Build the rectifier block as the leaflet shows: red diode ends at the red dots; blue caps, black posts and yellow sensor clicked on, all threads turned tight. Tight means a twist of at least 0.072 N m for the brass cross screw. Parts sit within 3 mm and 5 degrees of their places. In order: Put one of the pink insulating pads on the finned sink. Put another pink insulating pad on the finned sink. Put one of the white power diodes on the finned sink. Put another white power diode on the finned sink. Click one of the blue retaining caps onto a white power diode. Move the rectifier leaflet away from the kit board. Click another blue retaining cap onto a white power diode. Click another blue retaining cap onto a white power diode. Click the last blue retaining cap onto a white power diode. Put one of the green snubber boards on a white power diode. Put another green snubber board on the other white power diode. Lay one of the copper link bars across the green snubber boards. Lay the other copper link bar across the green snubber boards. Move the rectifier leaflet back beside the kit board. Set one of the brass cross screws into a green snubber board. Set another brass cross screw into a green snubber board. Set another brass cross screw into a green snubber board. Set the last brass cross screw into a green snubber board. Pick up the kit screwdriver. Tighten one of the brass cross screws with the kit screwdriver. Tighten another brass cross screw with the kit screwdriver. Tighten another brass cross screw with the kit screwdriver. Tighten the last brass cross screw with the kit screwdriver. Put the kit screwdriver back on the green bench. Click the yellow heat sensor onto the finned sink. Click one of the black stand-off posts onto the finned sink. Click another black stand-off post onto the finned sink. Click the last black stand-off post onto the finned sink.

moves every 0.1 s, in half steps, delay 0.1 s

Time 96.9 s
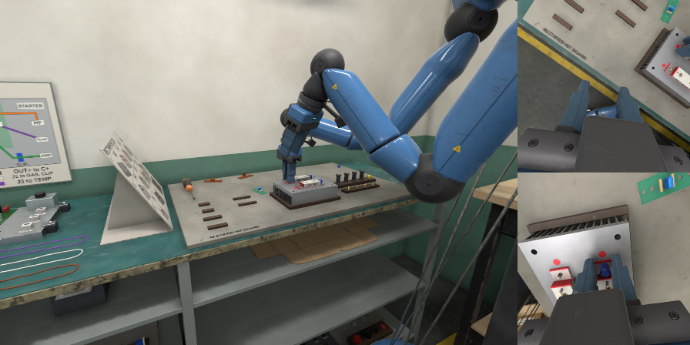C517 R530578484500600500459500591023e605534462 L521538424468590528565500576038e585539369

R523452534500514500500
R544452561500522500500
R562474584501526502500
R572496601502526504500
R579508606501526502500
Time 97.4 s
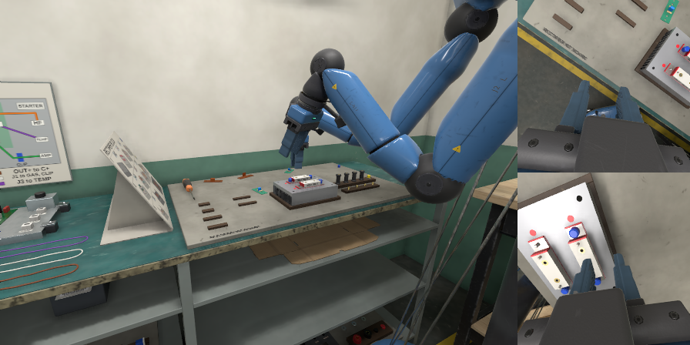C517 R540568499498600501475499597028e609535466 L521538424468590528565500576038e585539369

R578512605500526500500
R577516603498526496500
R577516603499526494500
R577516605500526496500
R577516605502526499500
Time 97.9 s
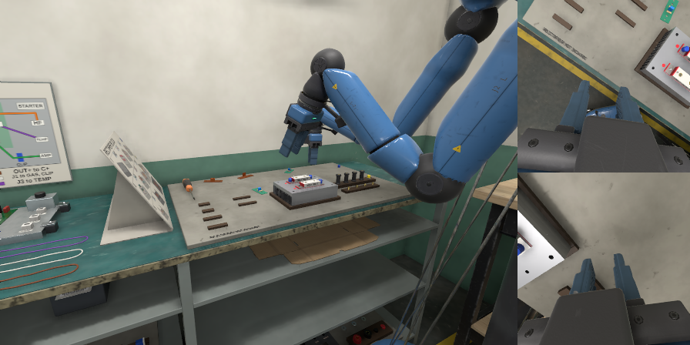C517 R562572527500600500499500600028e618536475 L521538424468590528565500576038e585539369

R577514605502526499500
R577514605500526500500
R577514605500526500500
R577516605502526499500
R576516604502526499500
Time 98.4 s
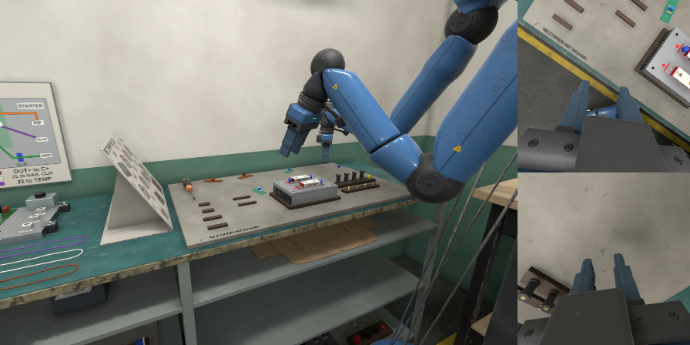C517 R584576556500600499524501597028e623533488 L521538424468590528565500576038e585539369

R576514604502526499500
R576516604502526499500
R574518600502526499500
R564520589502526499500
R550522572502524499500
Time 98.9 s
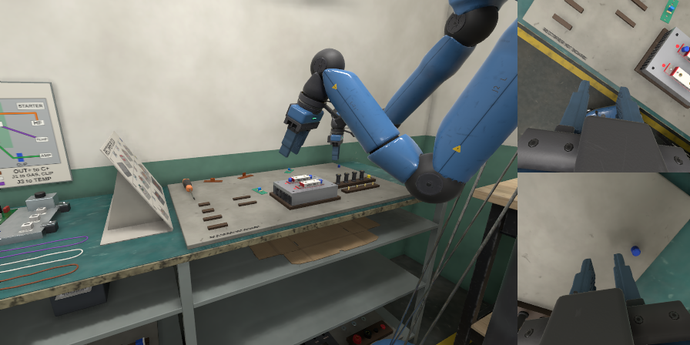C517 R605582584500600499548501588028e628523506 L521538424468590528565500576038e585539369

R530526544502518499500
R512526521502512499500
R503516505
hold
hold
